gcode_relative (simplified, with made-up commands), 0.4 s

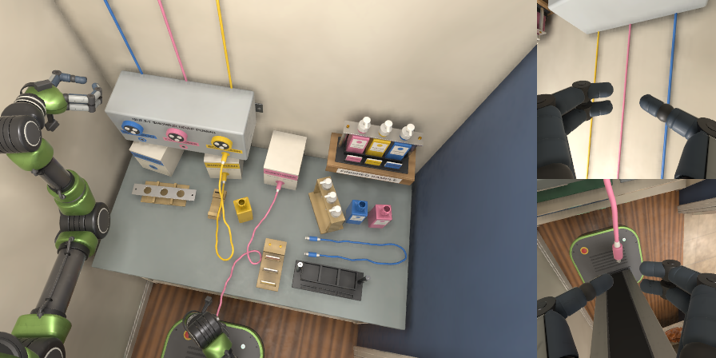R 226 -47 836, 1 -21 -98, -13 -97 20, 28, tips 0 -23 129, 12 22 131, -12 22 131. L 706 279 1440, 77 -43 -47, 48 88 0, 29, tips 0 23 129, 12 -22 130, -12 -23 130. Base. Camera 251 -248 2173, 37 8 -93, 19 -98 -1

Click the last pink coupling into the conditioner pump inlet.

T1 G91 G1 X-0.2 Y0.1 Z-8.0 A0.1 B0.0 C-0.1 S28.3
T2 G91 G1 X0.0 Y0.0 Z0.0 A0.0 B0.0 C0.0 S28.6
